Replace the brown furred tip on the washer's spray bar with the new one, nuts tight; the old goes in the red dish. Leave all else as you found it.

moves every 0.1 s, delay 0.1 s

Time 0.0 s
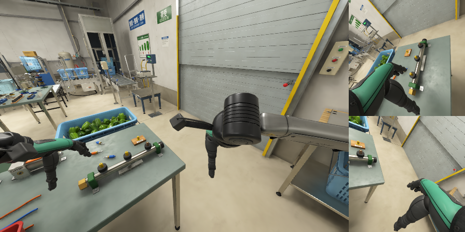C529 R522573311500600499518501598096t515488623i521606624m504606625r487607622l472604602e599538265 L411580309500600500481500402096t515512623i521394624m504394625r487393622l472396602e388592230 E511521

hold
B501499503
B504498511
B509496522
B514493533
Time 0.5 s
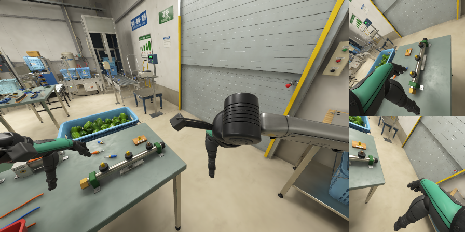C529 R522573312500600499518501598096t515488623i521606624m504606625r487607622l472604602e599538264 L411580309500600500481500402096t515512623i521394624m504394625r487393622l472396602e388592231 E511521

B519491544
B522489553
B526488562
B528487569
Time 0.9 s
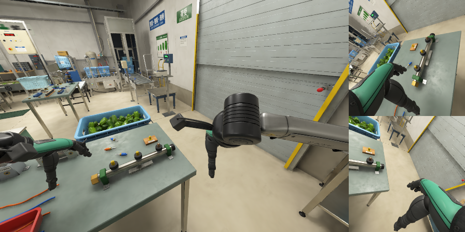C529 R522573311500600499518501598096t515488623i521606624m504606625r487607622l472604602e599538261 L411580309500600500481500402096t515512623i521394624m504394625r487393622l472396602e387592232 E511521

B531486575
B533486578
B534485581
B534485582
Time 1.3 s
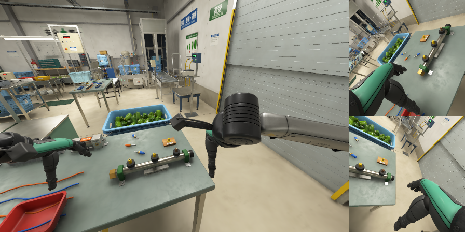C529 R522573312500600499518501598096t515488623i521606624m504606625r487607622l472604602e599538260 L411580309500600500481500402096t515512623i521394624m504394625r487393622l472396602e387592232 E511521

B534485582
B534486579
B532486575
B529487570
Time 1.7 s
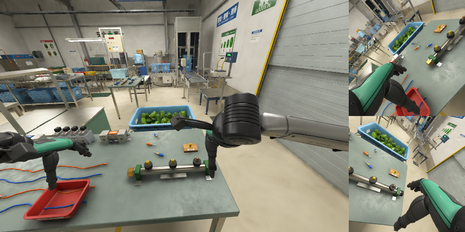C529 R522573312500600499518501598096t515488623i521606624m504606625r487607622l472604602e599538260 L411580309500600500481500402096t515512623i521394624m504394625r487393622l472396602e387592232 E511521

B526488564
B522489555
B518491546
B514493535
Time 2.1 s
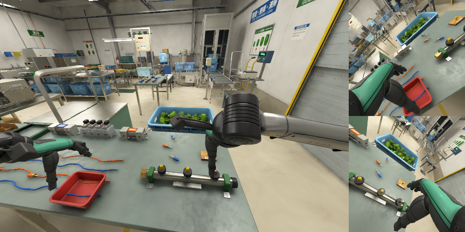C529 R522573311500600499518501598096t515488623i521606624m504606625r487607622l472604602e599538262 L411580309500600500481500402096t515512623i521394624m504394625r487393622l472396602e387592231 E511521

B511495525
B506497513
hold
hold
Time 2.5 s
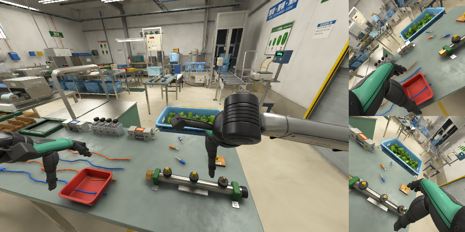C529 R522573311500600499518501598096t515488623i521606624m504606625r487607622l472604602e599537264 L411580309500600500481500402096t515512623i521394624m504394625r487393622l472396602e387592230 E511521

hold
hold
hold
E501502
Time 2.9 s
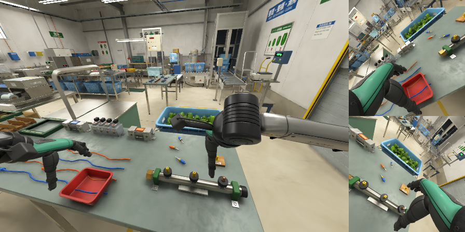C529 R522573312500600499518501598096t515488623i521606624m504606625r487607622l472604602e599538265 L411580309500600500481500402096t515512623i521394624m504394625r487393622l472396602e388592230 E511521

E506513
E513529
E517536
E513528
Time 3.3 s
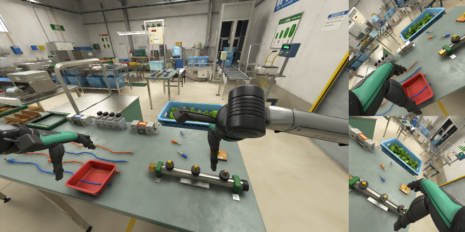C532 R525572311500600499521501598096t515488623i521606624m504606625r487607622l472604602e600536262 L414579312500600500478500402096t515512623i521394624m504394625r487393622l472396602e388590234 E513525

hold
hold
hold
hold
hold
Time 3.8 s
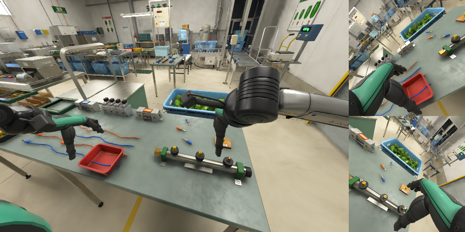C537 R528570310500600499525501597096t515488623i521606624m504606625r487607622l472604602e601534259 L417577315500600500475500403096t515512623i521394624m504394625r487393622l472396602e388588238 E515529

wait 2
Rr500498500
Ri501500500m501500500r500475500l501490505
Ri502500500m502500500r501445484l504460505
Rr502440459l507437484
Ri502500500r503459446l506447458
Rr501485460l503474456
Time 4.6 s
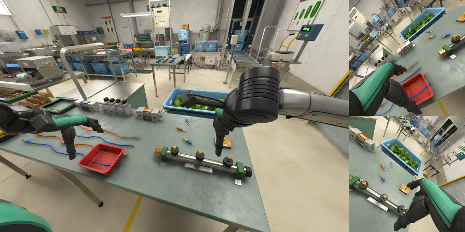C537 R528570310500600499525501597096t515488623i523605624m506606625r488554607l476565607e601534259 L417577315500600500475500403096t515512623i521394624m504394625r487393622l472396602e388588238 E515529

Rr501498482l501496471
hold
Rr500500498
Rl500500498 Lr500503501
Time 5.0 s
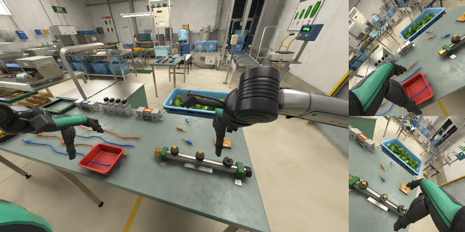C537 R528570310500600499525501597096t515488623i524605624m506606625r490540567l479539562e601534259 L417577315500600500475500403096t515512623i521394624m504394625r487393622l472396602e388588238 E515529

Li501500500m501500500r500525500l501510505
Li502500500m502500500r501555484l504540505
Lr502560458l507563484
Rr500501500 Li502500500r503540445l506553458
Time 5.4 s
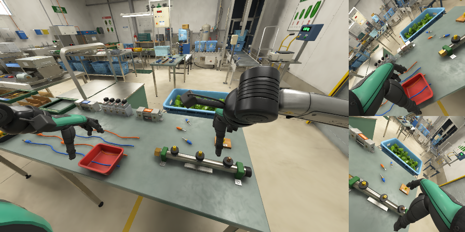C537 R528570310500600499525501597096t515488623i524605624m506606625r490540566l478539560e601534259 L417577315500600500475500403096t515512623i522395624m505394625r488433616l474421610e388588238 E515529

Lr501514460l503526456
Lr501502483l501504471
Lr500500496
hold
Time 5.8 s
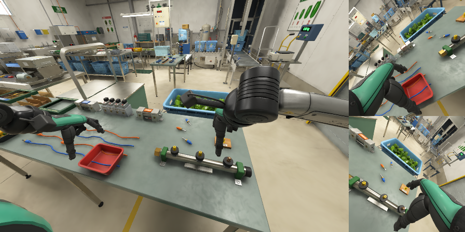C537 R528570310500600499525501597096t515488623i524605624m506606625r490540566l478539560e601534259 L417577315500600500475500403096t515512623i524395624m506394625r490460567l479461563e388588238 E515529

R498500499499500501500 Lr500500499l500500498
R495502497498501505500
R491505495497502509500e502502498
R486507492495504514500e504501496
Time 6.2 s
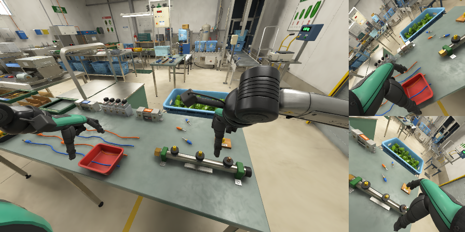C537 R526570310496600497525504597096t515488623i524605624m506606625r490540566l478539560e601535259 L417577315500600500475500403096t515512623i524395624m506394625r490460566l478461560e388588238 E515529

R481508489492505519500e503505496
R475507486489507523500e505506495
R471506483486510527500e505507495
R468501480482513532500e507506492
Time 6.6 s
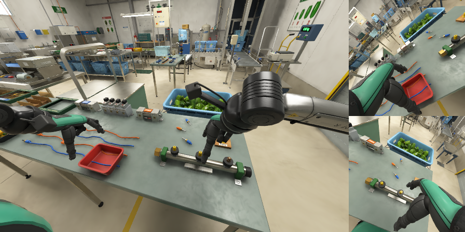C537 R516574304467594486530524592096t515488623i524605624m506606625r490540566l478539560e603536257 L417577316500600500475500403096t515512623i524395624m506394625r490460566l478461560e388589238 E515529

R466496478478516536500e507509491
R464487479474519538500e507510491
R465480480469523540500e507511490
R468471484463526542500e508510488
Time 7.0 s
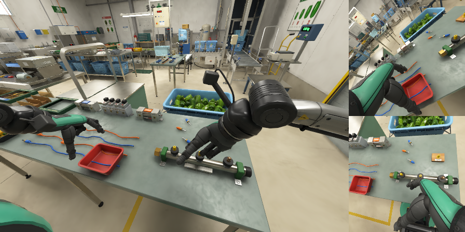C537 R500569295422558475527567569096t515488623i524605624m506606625r490540566l478539560e606540254 L417577315500600500475500403096t515512623i524395624m506394625r490460566l478461560e388588238 E515529

R473463491457529544500e510511486
R481456500452531544500e510511485
R491453510446532544500e510512484
R502453521441532545500e509511483
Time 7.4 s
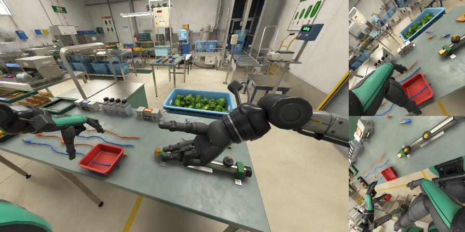C537 R489551293400491500491599507096t515488623i524605624m506606625r490540566l478539560e609543249 L417577315500600500475500403096t515512623i524395624m506394625r490460566l478461560e388588238 E515529

R513458531437532546500e508512483
R523464540437531547500e507511484
R529470545442528546500e506510488
R533476548449527544500 L500499500
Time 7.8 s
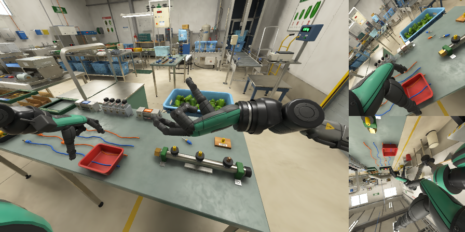C537 R496533310433465566427549452096t515488623i524605624m506606625r490540566l478539560e613548243 L417577316500600500475500403096t515512623i524395624m506394625r490460566l478461560e388589238 E515529

R536485548454527542500
R539496545457527540500
R542510540457526537500e499508499
R543523533457526535500e499508499
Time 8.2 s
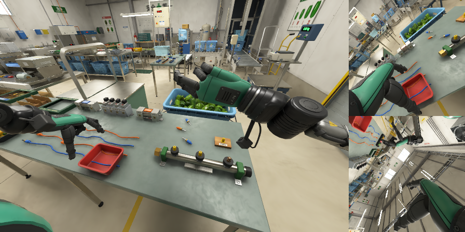C537 R512529330479497598407471479096t515488623i524605624m506606625r490540566l478539560e613549241 L417576315500600500475500403096t515512623i524395624m506394625r490460566l478461560e388588238 E515529

R541534524458526532500e499506500
R538542515459526530500e499505500
R534546505461526527500e499504500
R530547496462525523500
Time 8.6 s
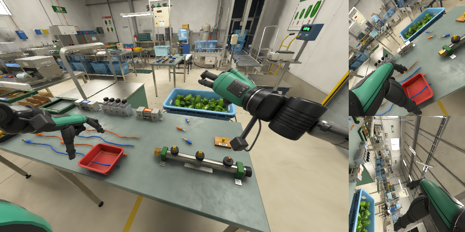C537 R530546339502552585432438539096t515488623i524605624m506606625r490540566l478539560e613551240 L417576315500600500475500403096t515512623i524395624m506394625r490460566l478461560e388588238 E515529

R525547488464523519500
R521544482467522516500
R517540477470520513500
R514534475472518510500
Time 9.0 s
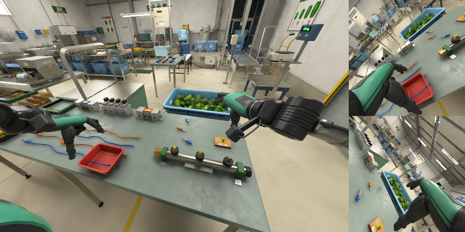C537 R540567333505588548467456584096t515488623i524605624m506606625r490540566l478539560e613552240 L417577315500600500475500403096t515512623i524395624m506394625r490460566l478461560e388588238 E515529

R511528474475516508500
R509523476479514506500
R507518478482511504500
R505514481485508502500
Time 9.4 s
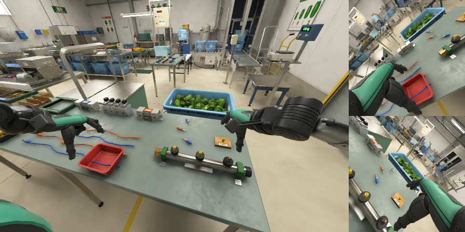C537 R544579321501599515491485599096t515488623i524605624m506606625r490540566l478539560e613553240 L417577315500600500475500403096t515512623i524395624m506394625r490460566l478461560e388588238 E515529

R503509485489506501500
R502506490493504501500
R501502495496502500500
hold
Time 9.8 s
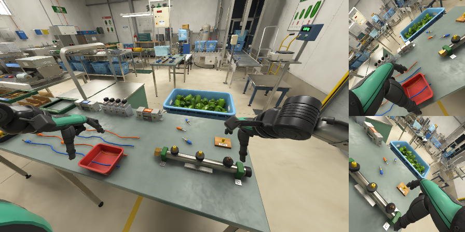C537 R545583315500600500499500600096t515488623i524605624m506606625r490540566l478539560e613554240 L417577315500600500475500403096t515512623i524395624m506394625r490460566l478461560e388588238 E515529

R500500500500500500500
hold
hold
hold
L503499501500501500500
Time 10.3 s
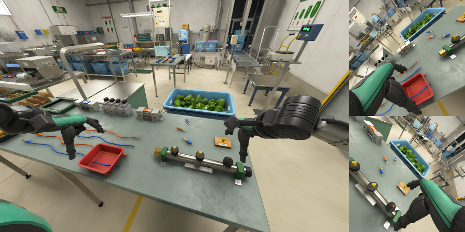C537 R546583315500600500499500600096t515488623i524605624m506606625r490540566l478539560e613554240 L417577315500600500475500403096t515512623i524395624m506394625r490460566l478461560e388588238 E515529

L508499504501503499500
L515498508502506498500e502501510
L522497510502508497500e503501515
L528495512502510497500e502499519
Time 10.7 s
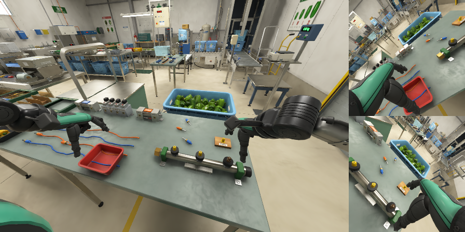C537 R546583315500600500499500600096t515488623i524605624m506606625r490540566l478539560e613554240 L421576318502600501469502405096t515512623i524395624m506394625r490460566l478461560e388588240 E515529

L534494514503513496500e502498522
L539492514504515496500e503497525
L543492513504516496500e503496527
L547491511504517497500e504493529
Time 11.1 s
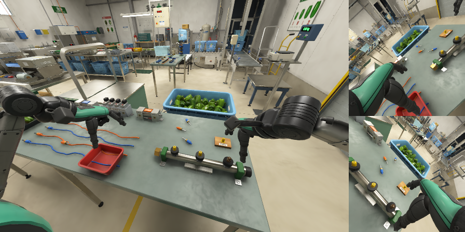C537 R546583315500600500499500600096t515488623i524605624m506606625r490540566l478539560e613554240 L436573324507600505452507413096t515512623i524395624m506394625r490460566l478461560e389587249 E515529

L549491509504517497500e504491530
L550491507503518497500
L549493504503518498500
L547494502503517499500e504483528
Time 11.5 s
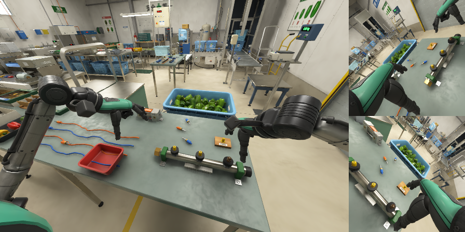C537 R546583315500600500499500600096t515488623i524605624m506606625r490540566l478539560e613554240 L457570327511599506432512428096t515512623i524395624m506394625r490460566l478461560e390582262 E515529

L544497500502516500500e502479526
L540500498501515501500e501477524
L535503498501513502500e501477522
L529505498500511502500e500476519
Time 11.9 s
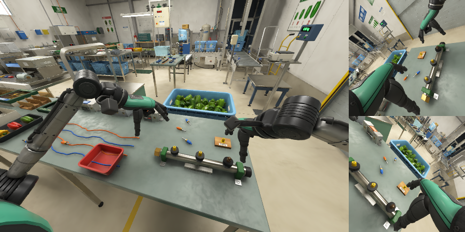C537 R546583315500600500499500600096t515488623i524605624m506606625r490540566l478539560e613554240 L474570328511599506418512445096t515512623i524395624m506394625r490460566l478461560e391574274 E515529

L524507499499509502500e498476515
L518509500499508503500e497476512
L512510501499506503500e496476509
L507511503499504503500e496478506
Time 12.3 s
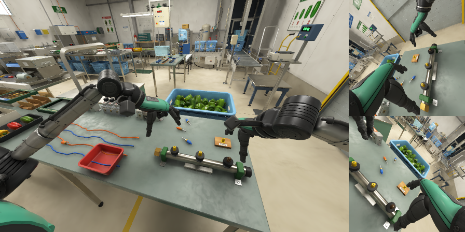C537 R546583315500600500499500600096t515488623i524605624m506606625r490540566l478539560e613554240 L483573328506600504411507456096t515512623i524395624m506394625r490460566l478461560e391564281 E515529

L504511504499502503500e496480504
L501510504499501502500e496481503
R500500500 L499509504499501502500e496484502
L497508505499500502500e497487501
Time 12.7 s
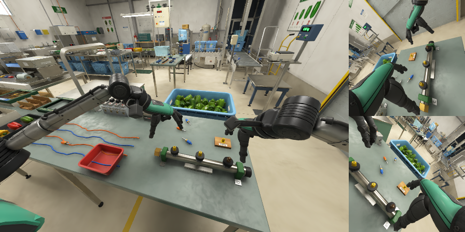C537 R546583315500600500499500600096t515488623i524605624m506606625r490540566l478539560e613553240 L484578329502600502409503458096t515512623i524395624m506394625r490460566l478461560e389555283 E515529

L497506504499499501500e498489500
L497505503499499501500e497492499
L498503502e498494500
hold
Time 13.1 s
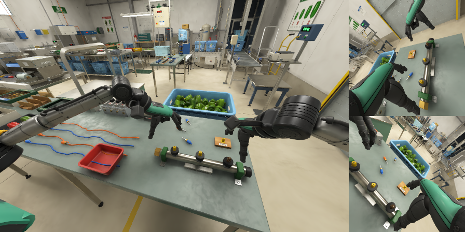C537 R546583315500600500499500600096t515488623i524605624m506606625r490540566l478539560e613554240 L483580331500600500410500457096t515512623i524395624m506394625r490460566l478461560e388551284 E515529

L499501501
hold
hold
hold
hold
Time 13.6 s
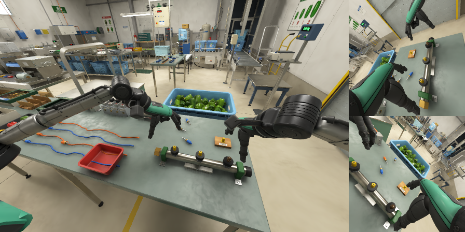C537 R546583315500600500499500600096t515488623i524605624m506606625r490540566l478539560e613553240 L482580331500600500410500457096t515512623i524395624m506394625r490460566l478461560e388550283 E515529

R500500500500502500500t500503501i500494501m500497500 L501504499t500497501i500506501m500503500
R500500500500504500500t500509501i500488501m500491500 L501508499t500491501i500512501m500509500
Rt500512501i500486501m500488500 L500507499t500488501i500514501m500512500
Rt500511501i500488500m500488500 Lt500489500i500512500m500512500
Rt500511500i500489500m500488500 Lt500489500i500511500m500512500
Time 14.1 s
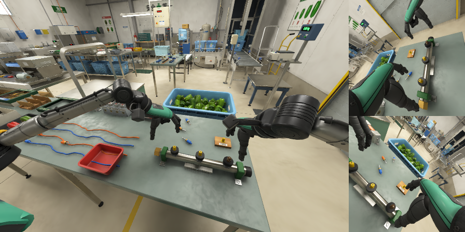C537 R546583315500600500503500600085t515496624i524594626m506599625r490540566l478539560e612554241 L483583331500600500410500457085t515504624i524406626m506402625r490460566l478461560e388551283 E515529

Rt500512500i500489500m500488500 Lt500487500i500511500m500512500
Rt500511500i500495500m500488500 Lt500486500i500511500m500512500
R500498500t500510500i500496500m500495500 L500499500t500488500i500511500m500512500
Rt500503500i500497500m501495500e500501502 L500498500t500489500i500512500m500512500e501502502
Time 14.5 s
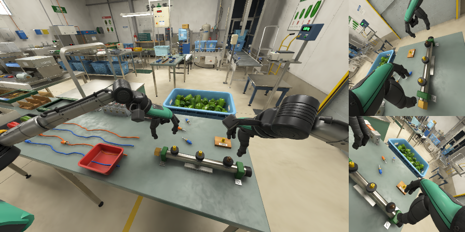C537 R545583315500600500503500600058t515509625i524582626m506584625r490540566l478539560e612554241 L483583331500600500410500457057t515490624i524419626m506416625r490460566l478461560e388551283 E515529

Rt500503500e501505504 Lt500490500i500506500m500512500e501507503
R500499499t500502500e501510507 Lt500491500i500506500m500505500e501511505
Rt500512498i499494499m500493498r500500498l501501498e501513509 Lt500497500m500505500e501514506
Rt500501500i500499500m500499500r500499500l501500500e501515510 Lt500497500e501516507
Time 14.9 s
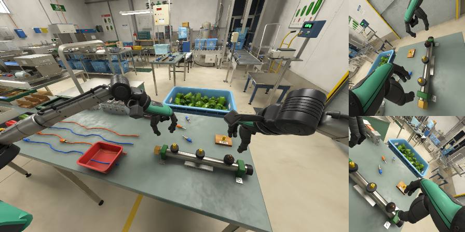C537 R545579313500600500503500600050t515514625i524579626m507579625r490540566l478539560e612552241 L482579330500600500410500457033t515477624i524430626m506430625r490460566l478461560e387549283 E515529

Rr500500501e501515511 Lt500498499i500503499m500503499e502516508
R500499500r500500501l500500501e501514511 L500499499t501489497i499506498m500506498r500500498l501499498e502516508
Re500513510 L500500500t500499500i500501500m500501500r500500499l501500500e502515508
Ri500501500e500510509 Lt500494499i500503499m500503499r500500498l500500499e502512506
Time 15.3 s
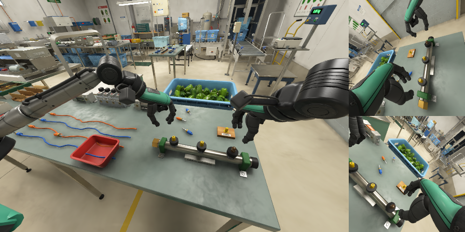C540 R544569309500600500502500600046t515516625i524578626m507578625r490540566l479539560e612548241 L481569325500600500410500457024t515473624i524434625m506433625r490460566l479461560e387546281 E515529

R500500500 L500500500t499504502i500497501m501497501r500500501l500500501
hold
Li500497501
hold
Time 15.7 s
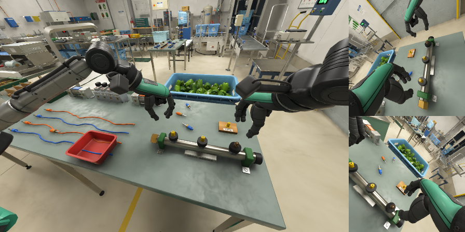C541 R543564307500600500502500600048t515515625i524578626m507578625r490540566l479539560e611546241 L480564323500600500410500457023t515472624i523434625m506433625r490460566l479461560e387544280 E515529

hold
L500501500
R499500500500501500500
R499503499500507500500
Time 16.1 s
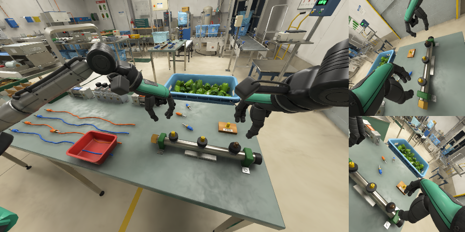C541 R543565307500600500502500600048t515515625i524578626m507578625r490540566l479539560e611546241 L481565323500600500410500457026t515473625i524433625m507432625r490460566l479461560e387545280 E515529

R499507498500516500500
R499513498501526500500
R498516498501534500500e486497524
R498518497500538499500e485484527
